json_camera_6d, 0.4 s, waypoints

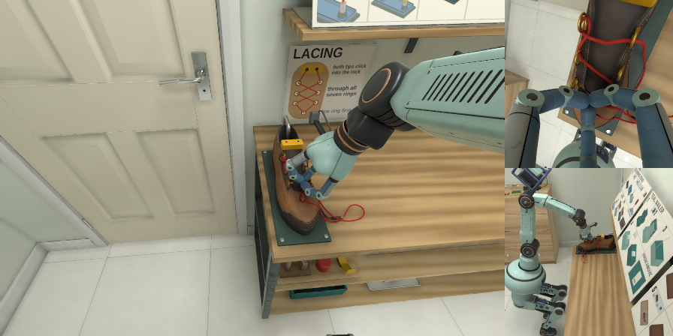R 111 32 505, -36 51 78, 92 35 19, 2, tips 0 -8 132, 8 4 133, -9 4 133. Base. Head -5 46. Camera 1305, 0 -70 -72
{"arm": {"position": [0.111, 0.032, 0.505], "rotation": [0.174, -0.783, 0.597, 0.918, 0.348, 0.189], "gripper": 0.002, "thumb": [0.000, -0.008, 0.132], "index": [0.008, 0.004, 0.133], "middle": [-0.009, 0.004, 0.133]}, "base": [0.000, 0.000, 0.000], "head": [-0.082, 0.799]}

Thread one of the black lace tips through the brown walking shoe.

{"arm": {"position": [0.097, 0.034, 0.513], "rotation": [0.175, -0.787, 0.591, 0.920, 0.344, 0.187], "gripper": 0.000, "thumb": [0.000, -0.008, 0.132], "index": [0.004, 0.002, 0.130], "middle": [-0.003, 0.002, 0.130]}, "base": [0.000, 0.000, 0.000], "head": [-0.085, 0.799]}
